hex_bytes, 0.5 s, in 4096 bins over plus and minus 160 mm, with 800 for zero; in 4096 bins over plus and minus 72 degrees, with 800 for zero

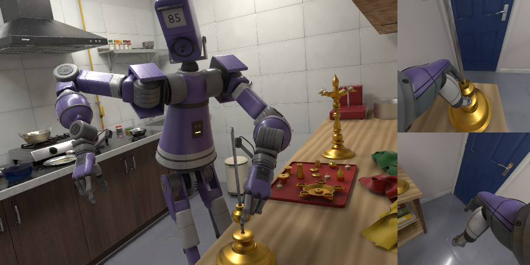R -353 334 891, 26 97 -2, -9 0 -100, 52, tips 15 1 124, 15 93 125, 7 43 75, -10 40 66. L 68 377 735, -42 91 3, 10 1 99, 26, tips 14 -19 124, 14 -74 125, 6 -45 63, -10 -42 56. Base. Camera 505, -2 19 98, 99 12 0

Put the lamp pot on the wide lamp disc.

800800800800800800757800800800800800800800800800800800800778807938800800800DEC7C49D889A7B563389E8008008007FF8067FD800800800
